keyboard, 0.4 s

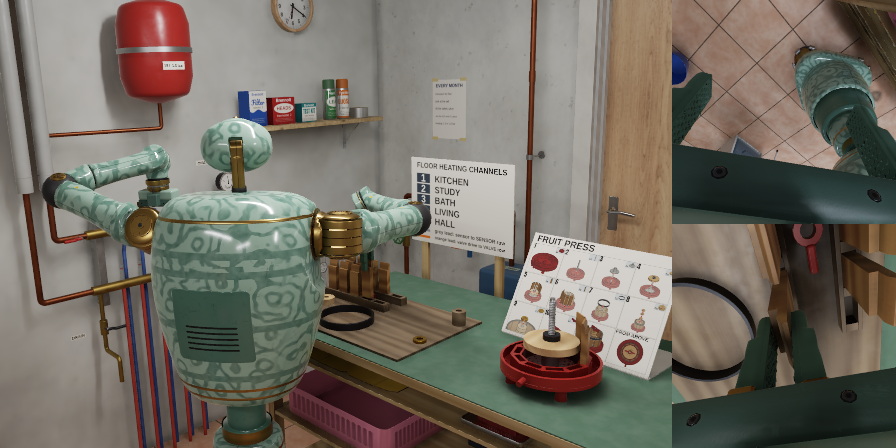R 79 576 1982, 0 100 0, 74 0 67, 13. L -537 419 1914, 0 100 0, 98 0 -22, 110. Base. Camera 714, -1 21 98, 100 3 0

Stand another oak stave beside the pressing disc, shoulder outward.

R> d17 r20 s20 e5 x13
